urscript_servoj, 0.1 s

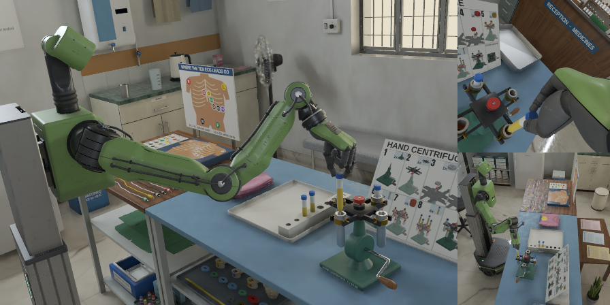R joints 60 42 75 -110 32, 557 -551 317, -2 1 -100, 42 -91 -2, 6, tips 16 32 124, 16 60 125, 7 45 62, -11 43 56. Torso joints 679. Base. Camera -236 -1354 791, 48 81 -33, 84 -54 -10
servoj([1.0535, 0.7269, 1.3031, -1.9283, 0.5617])
rq_move(239)
set_thumb([0.016, 0.032, 0.124])
set_index([0.016, 0.060, 0.125])
set_middle([0.007, 0.045, 0.062])
set_ring([-0.011, 0.043, 0.056])
set_torso([0.679])
set_base([0.000, 0.000, 0.0000])

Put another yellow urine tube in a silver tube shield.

servoj([0.9852, 0.7249, 1.3126, -1.9058, 0.6359])
rq_move(255)
set_thumb([0.016, 0.041, 0.121])
set_index([0.017, 0.050, 0.122])
set_ring([-0.010, 0.042, 0.056])
set_base([0.000, 0.000, -0.0001])
